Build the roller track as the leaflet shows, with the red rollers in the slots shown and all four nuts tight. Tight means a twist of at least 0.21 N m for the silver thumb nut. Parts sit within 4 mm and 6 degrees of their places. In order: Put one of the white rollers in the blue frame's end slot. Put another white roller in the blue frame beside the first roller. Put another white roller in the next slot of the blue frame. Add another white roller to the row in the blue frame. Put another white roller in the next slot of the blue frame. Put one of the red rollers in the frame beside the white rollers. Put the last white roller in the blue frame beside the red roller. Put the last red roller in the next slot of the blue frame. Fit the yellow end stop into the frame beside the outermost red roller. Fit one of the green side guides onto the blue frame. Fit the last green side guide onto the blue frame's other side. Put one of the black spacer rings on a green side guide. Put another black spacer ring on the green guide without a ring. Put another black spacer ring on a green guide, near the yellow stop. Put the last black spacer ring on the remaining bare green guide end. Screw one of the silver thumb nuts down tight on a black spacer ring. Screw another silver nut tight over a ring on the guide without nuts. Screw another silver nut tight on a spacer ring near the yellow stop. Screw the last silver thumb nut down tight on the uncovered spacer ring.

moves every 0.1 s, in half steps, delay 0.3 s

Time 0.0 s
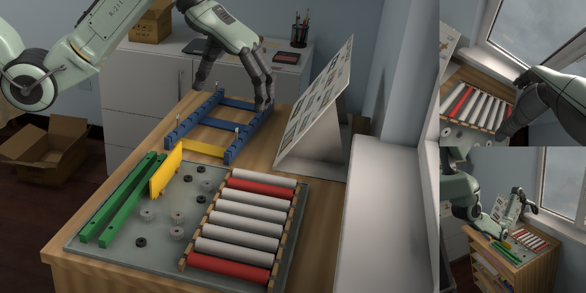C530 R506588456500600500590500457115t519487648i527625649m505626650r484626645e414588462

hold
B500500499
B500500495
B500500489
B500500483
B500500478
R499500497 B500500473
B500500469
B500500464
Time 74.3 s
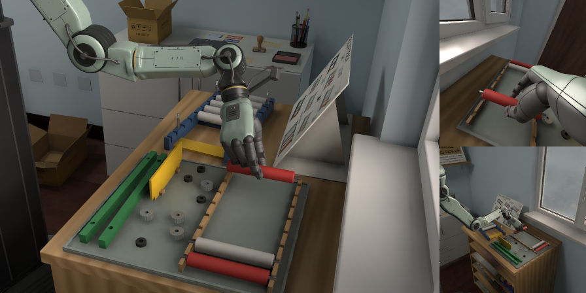C530 R526643487541591488471500404010t519536648i521577650m508554576r486552567e422598538

R465494598501504498500
R466500597501506498500
R465502598
R464502600503504499500
R466500599503504499500t502516495
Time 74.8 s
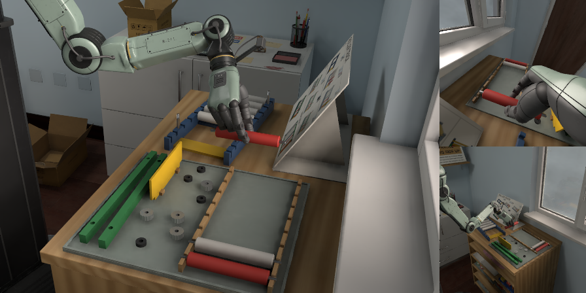C530 R517636512542590487468501405010t519536648i521577650m508554576r486552567e414603548

R466500601503504499500
R466504601503504499500
R466510599502504501500
R469526589501504503500t502518495i503482494
R476548575500502504500
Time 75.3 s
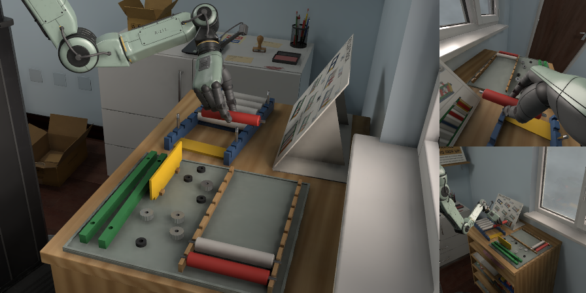C530 R507636539543589486464503407010t519536648i521577650m508554576r486552567e408605557

R485558550499502506500
R494554522499500506500
R498538504500500504500
R499516497
hold
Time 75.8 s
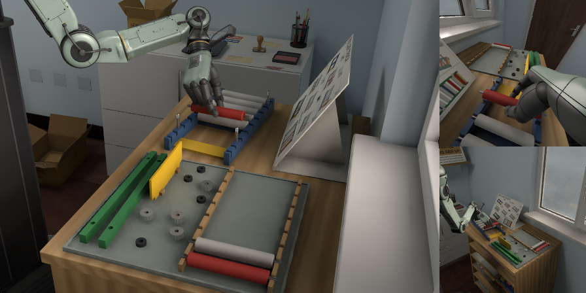C530 R501647559540590484461501408010t519536648i521576650m508554576r486552567e408604564

hold
R499500502
R500502500499502502500
R502504501
R502506501500500500500
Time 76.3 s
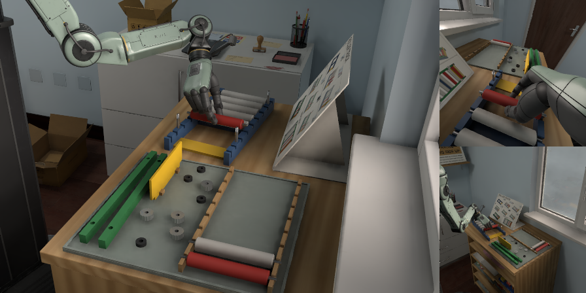C530 R501651559539591484461500408010t519536648i521576650m508554576r486552567e408604564

R498506499
R496506498
R498510499
R500514500
R500516500
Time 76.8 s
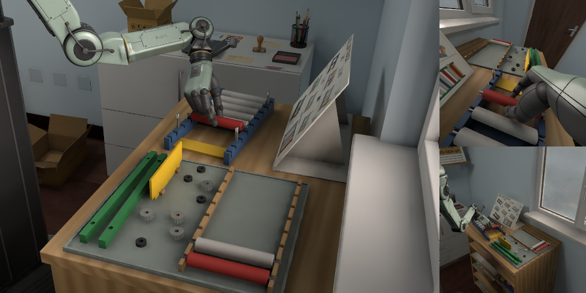C530 R501653559538591483460500408010t519536648i521576650m508554576r486552567e409604564

R500514500t502514496i502487496
R500510500t501505499i501495499
R500506500t500499500i500501500
hold
Rt500499500
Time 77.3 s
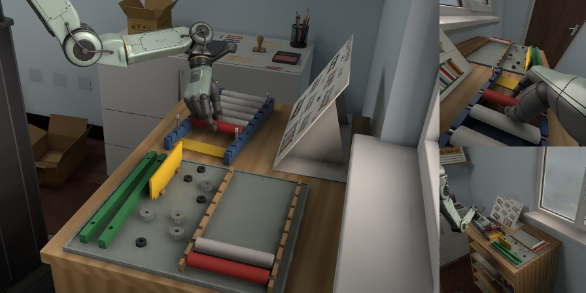C530 R501657559538591483460500408011t519536648i521577650m508554576r486552567e409603564

Rt500498500i500500499
Ri500501500
Rt500497500
R499494502
R499470502501500498500t500497500
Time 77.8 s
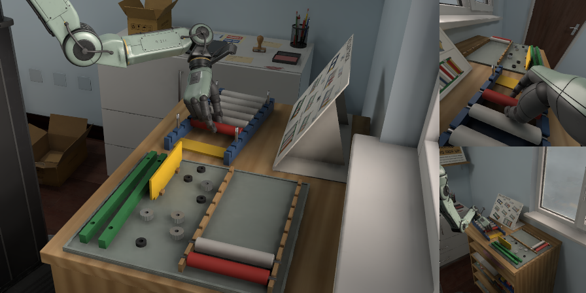C530 R501657559538591483460500408013t520535648i521579650m508554576r486552567e409603564

R500446496503500495500i500499500
R501426478501500494500m500499505r500498504
R502424454501500494500i499500500m500498508r500499506
R505444425502498496500i500501500m500499508r500499506
R506468403i500501500m500500503r500499507
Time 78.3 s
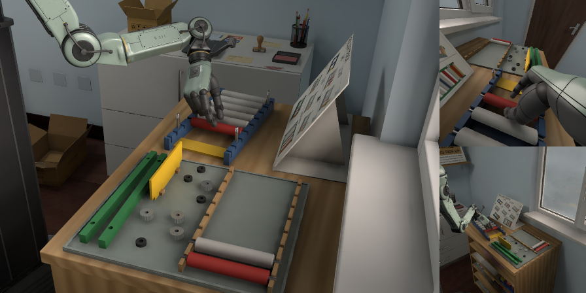C530 R501648558541590485461502408016t520532648i521579650m508554576r486552567e407604562

R507486395498498499500m500500503r500499506
R508494393498498499500m500500503r500499505
R506500392497498501500
R506500392497498501500t500500501m500500503
R506500392497498501500m500500503
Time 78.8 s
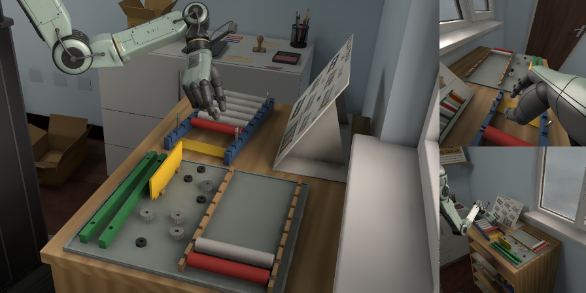C530 R503637532543589487463504407015t520532648i520581650m508552586r486549578e404607553

R506500392497498501500
R508500393497498501500
R508500393
R506500392498498499500
R506500392497496501500
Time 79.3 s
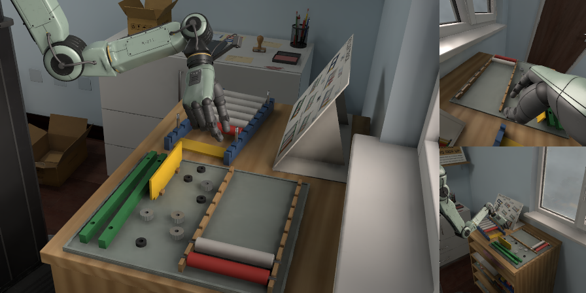C530 R505637502542590487465503406015t520532649i520581650m508552589r486549579e405607544

R506500392
R508500393498498499500
R508500393498498499500
R506500392497498501500
R506500392
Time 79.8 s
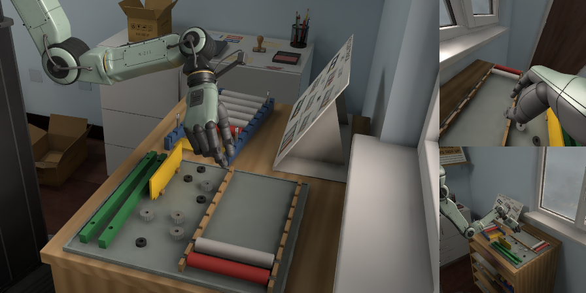C530 R507637472541590488468502405015t520532649i520581650m508552589r486549579e409604534

R508502393497498501500
R508506393
R508518400498498499500
R504542416498498499500
R502560439
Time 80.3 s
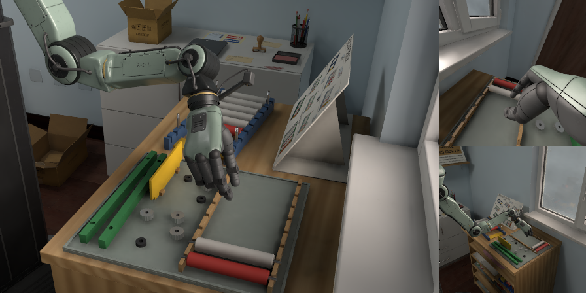C530 R509638443540591488470501405015t520532649i520581650m508552589r486549579e416598520

R502560472
R502546496
R501524503
R500506500500500500500
R498500499
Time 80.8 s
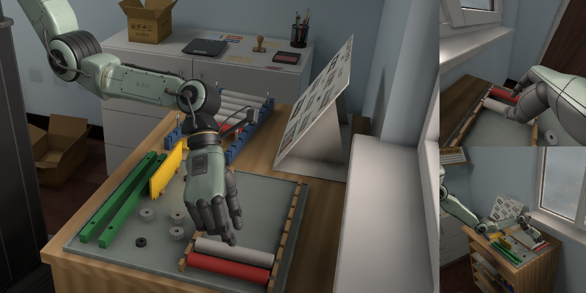C530 R510650429541591488471501404015t520532649i520581650m508552589r486549579e420593513

R500500500
R502502501
R502508501
R499516502499498502500
R497520501
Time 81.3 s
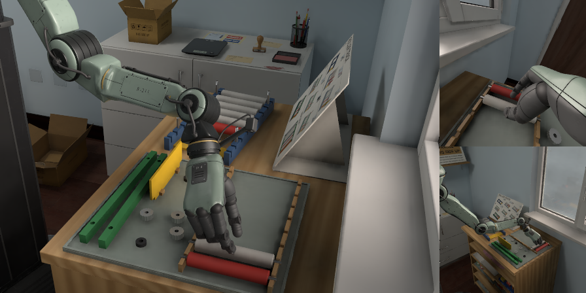C530 R510652429541591488471500404015t520532649i520581650m508552589r486549579e420593513

R500522500
R500522500
R500518500
R500510500
hold
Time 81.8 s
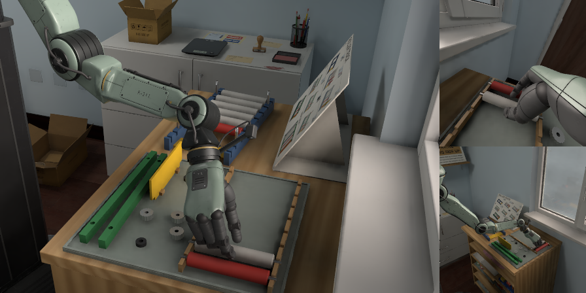C530 R510657429540591488472500404015t520532649i520581650m508552589r486549579e420593512

R496504498
Rt500504500i500498500
R498504499t500502499i499500500
Rt500507498i500495499m500501499r500500499
Rt501513496i502489497m500500497r500500496
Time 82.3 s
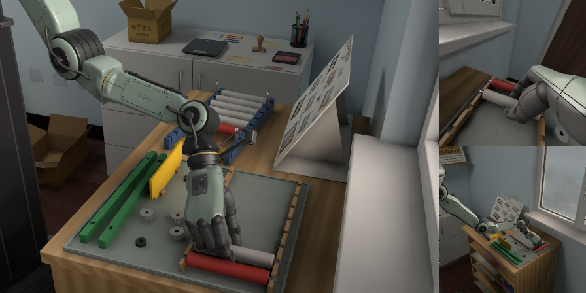C530 R510659429540591488472500404012t520533649i521578650m508552589r486549579e421592512

Rt502519495i503483495m500500496
Rt501518495m500500496r500500496
Rt501518495i502483495m500500496r500500497
Rm500500496r500500497
Rm500500496r500501497
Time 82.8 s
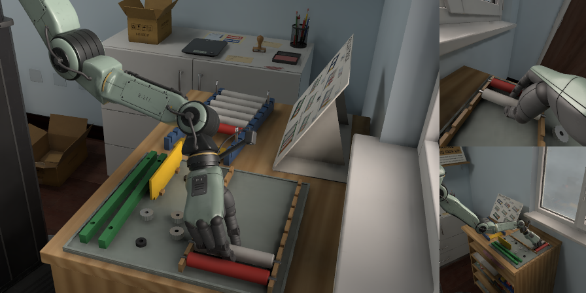C530 R510659429540591488472500404010t520535648i521576650m508552585r487549575e421592512

hold
R502502501m500500496r500501497
hold
R500498500m500501497r500501497
R500486500
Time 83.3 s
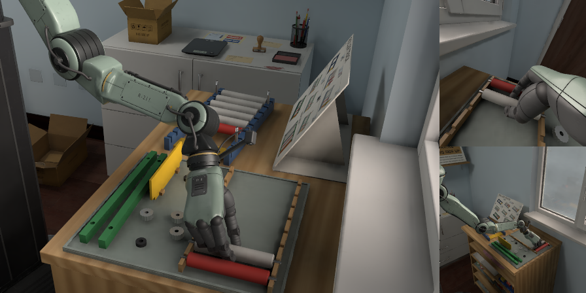C530 R510659429540591488472500404010t520535648i521576650m509552580r486550571e421592512

R502470501t501514497i502487496m500501498r500501498
R502458501t501512497i502489496r500501499
R500450500t501507498i501493498m500501499
R501430503t501510498i501491498
R499418515t501512497i501489497
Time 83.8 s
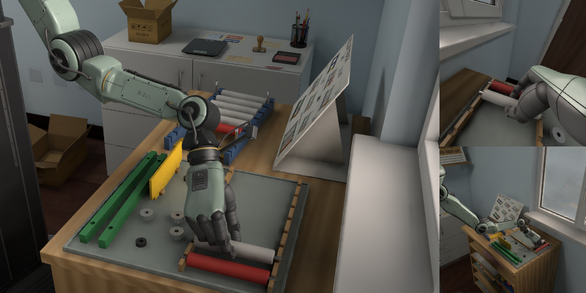C530 R510654429540591488472500404011t519535648i521576650m509554576r486551567e420593513

R496426547501502498500t501514496i502486496
R490444577t502515496i503484495
R488466596500502500500t502517495i503483494
R488484600500504500500i503482494
R487494602501504498500
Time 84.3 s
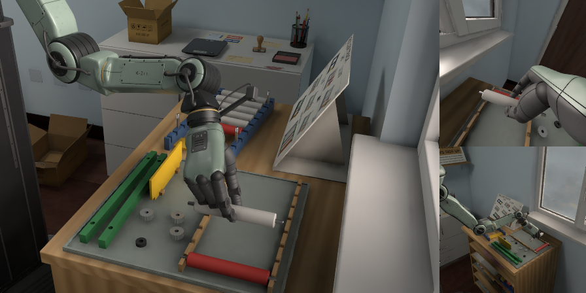C530 R509635439541590488471500404011t519536648i521577650m509554575r486552567e416597519

R489500603i502483495
R488502605503502499500
R488500605
R488502605503502499500
R488502605503502499500
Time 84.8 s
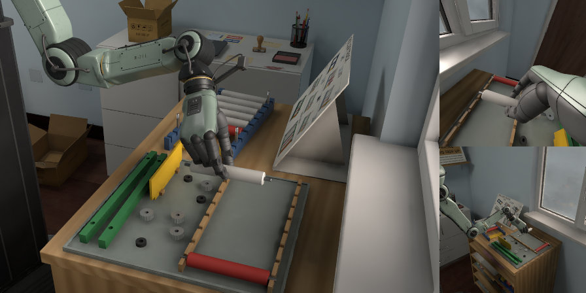C530 R505633467542590487468501405010t519536648i521576650m509554575r486552567e408604532

R490502606503502499500
R489502608503502499500
R488500605501502498500
R486500604
R488500605503502499500
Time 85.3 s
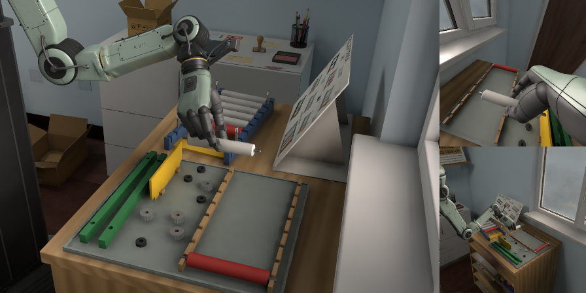C530 R502633497543589487466502406010t519536648i521576650m509554575r486552567e402608543

R490502606503504499500
R488502605
R488506605502502501500
R488514605
R491528595501502503500t504517495
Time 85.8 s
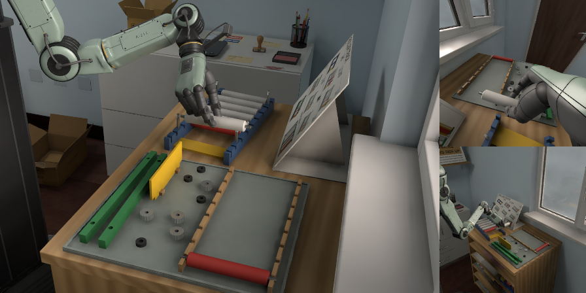C530 R498633526544589485463503407010t519536648i521576650m509554575r486552567e400608551

R493552572500502504500
R496570547499500506500
R499566522500500509500
R500546504
R500520500
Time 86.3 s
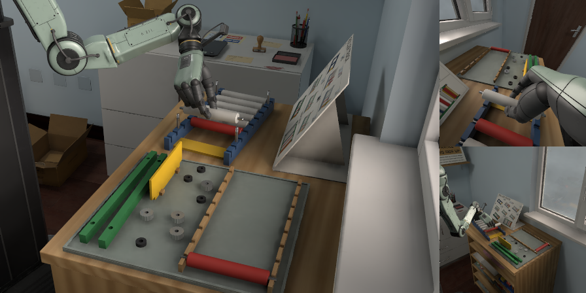C530 R496644548541590484461501408010t520536648i521576650m509554575r486552567e401608558

hold
hold
hold
R500502500499500502500
R501504498
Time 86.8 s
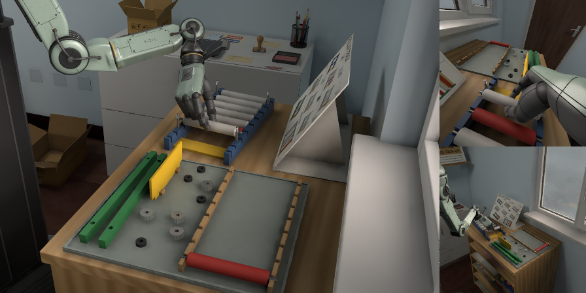C530 R496650548539591484461501408010t520536648i521576650m509554575r486552567e401607558

R501504498
R501504498
R500504500
R497506501
R497510501
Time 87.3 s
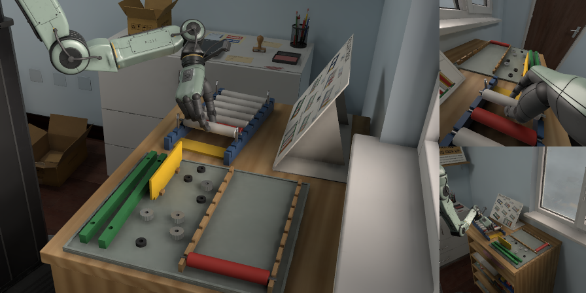C530 R496652548538591484461500408010t520536648i521576650m509554575r486552567e402607558

R500514500
R501516498
R500516500t501513497i502487496
R500512500t500504499i500496499
R500506500t500499500i500501500
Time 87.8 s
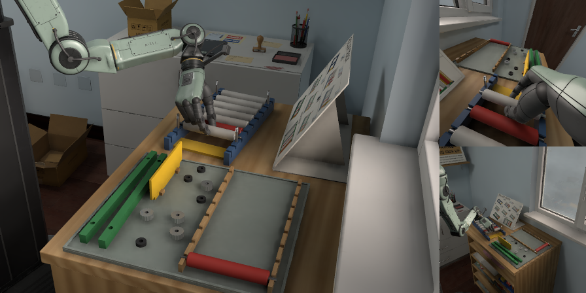C530 R496655548538591484461500408010t520536648i521576650m509554575r486552567e402607558

hold
Ri500501500
R500502500t500499500
Ri500501500
Rt500498500
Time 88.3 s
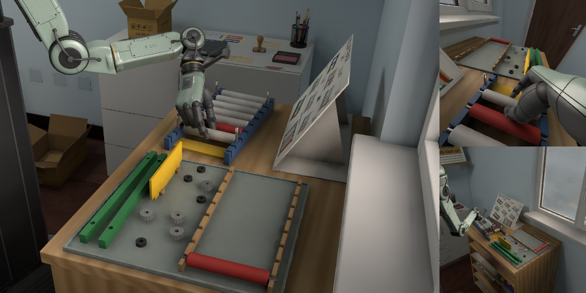C530 R496657548538591484461500408013t520534649i521578650m509554575r486552567e402607558

hold
R500494500
R502470501t500498500i500499500
R502444496499500497500m500500501r500499501
R501424478i500501500m500499506r500498506
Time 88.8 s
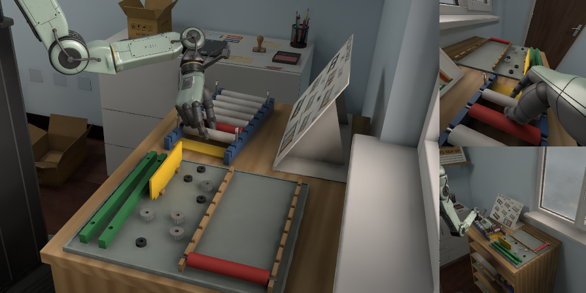C530 R496656548538591484461500408014t520533648i521579650m509554575r486552567e401607558

R502424454501500498500m500497509
R506446426501498498500m500499506r500499507
R507470401r500499506
R508486393m499500503r500499506
R508494393498498499500m499500503
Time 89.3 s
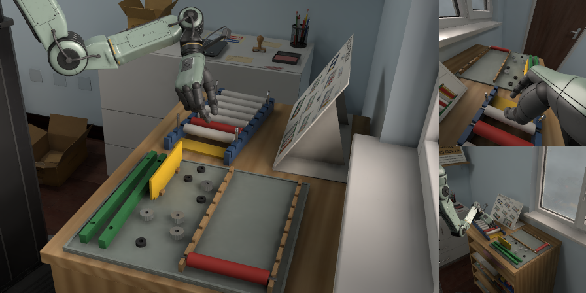C530 R497639539540590485462501407015t520532648i521580650m509552583r486550574e401608555

R508498393497496501500
R508500393m500500503
R508500393498498499500m500500503
R509500392
R509500392498498499500m500501502
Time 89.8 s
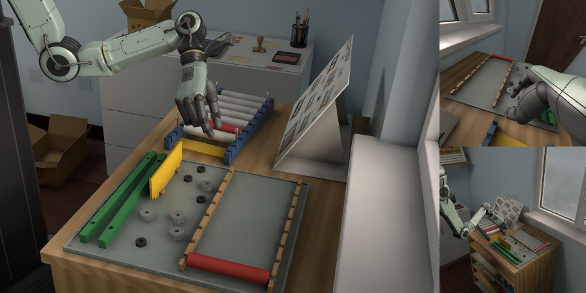C530 R499637509540591486464501407015t520532648i521580650m508552586r487549580e401608546

R508500393
R506500392498498499500m500500501
R508500393
R509500392498498499500
R509500392
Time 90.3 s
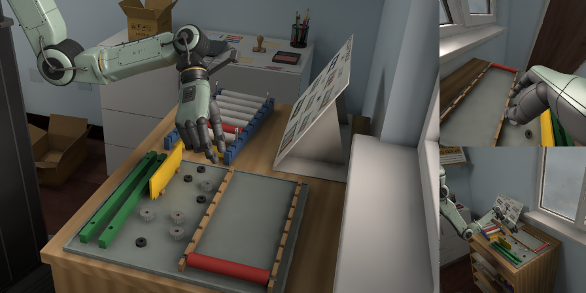C530 R502637476540591487467501406015t520532648i521580650m508552590r487549580e404607537

R508500393498498499500
R508500393498498499500
R506500392498498499500
R508502393498498499500
R508506393498498499500
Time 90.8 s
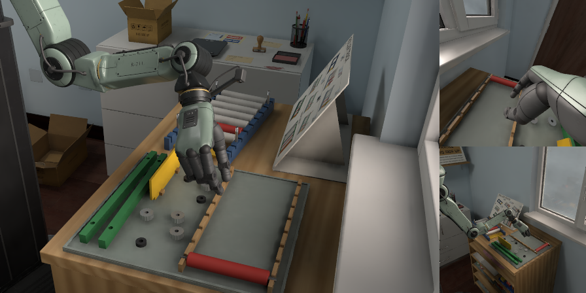C530 R504637450540591487469501405015t520532648i521580650m508552590r487549580e411602525

R508518400
R506542417498498499500
R504560440
R503560470
R501546494
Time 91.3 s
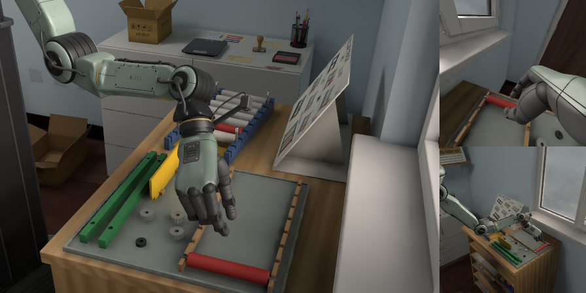C530 R506644420540591488471500404015t520532648i521580650m508552590r487549580e419593510

R498524504
R499508502500500500500
R501502503
R502500501
hold
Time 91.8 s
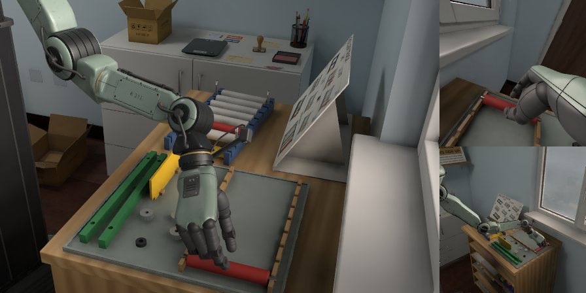C530 R507652418541591488471500404015t520532648i521580650m508552590r487549580e420590507

R500500500
R500504500
R498512499
R498518499
R500522500
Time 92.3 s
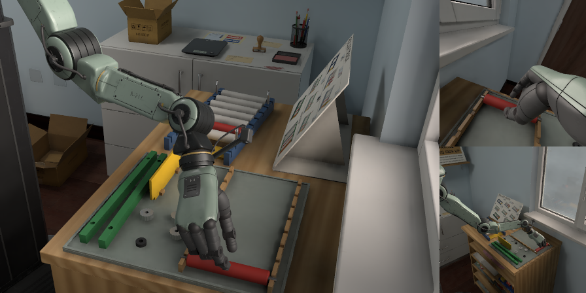C530 R507653418540591488471500404015t520532648i521580650m508552590r487549580e420590507

R502520501
R500520500
R500514500t500503500i500496500
R500506500
R500502500t499503500i500495500
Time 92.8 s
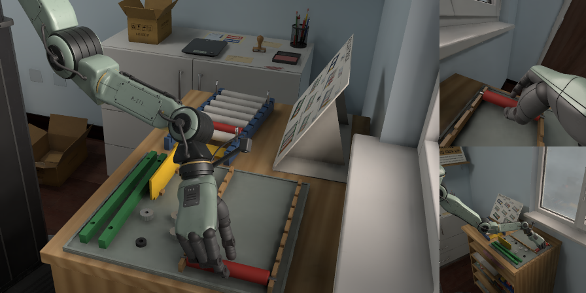C530 R507658418540591488471500404015t520532648i521580650m508552590r487549580e421589506

Rt500501500i500498500
Rt500508498i501491497m500500498r500500498
Rt501515496i502485495m500499496r500500496
Rt502518495i503483494
Rt502519495i503483495m500500496r500500496
R500496500m500500496r500500497
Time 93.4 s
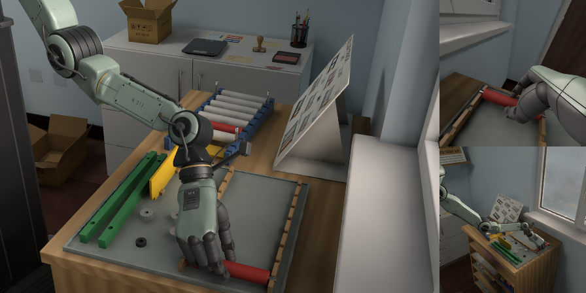C530 R507659418541591488471500404011t520534648i521576650m508552589r487549578e422589506

R500482500m500500496r500500497
R500466500m500500496r500501497
R500456500
R498446504m500500496r500501497
R497428516
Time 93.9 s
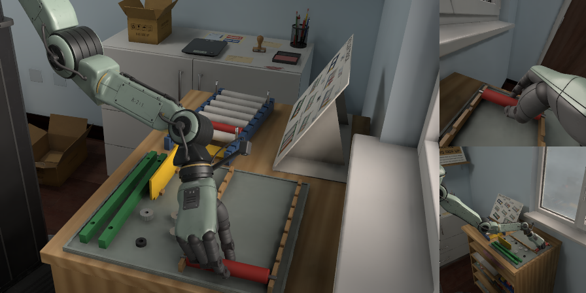C530 R507657418540591488471500404010t520535648i521576650m508552582r487549573e421590506

R496422538500502500500m500501497r500501497
R494440570
R490466597500502500500
R487484607m500501499r500501499
R486494609499502502500
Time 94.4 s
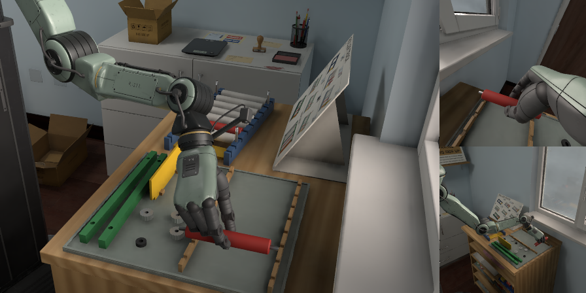C530 R506639424541590487470500405010t520535648i521576650m508553577r486550568e417595513

R486500609502504501500
R489502608
R488502609502502501500
R486502609
R486502609502502501500
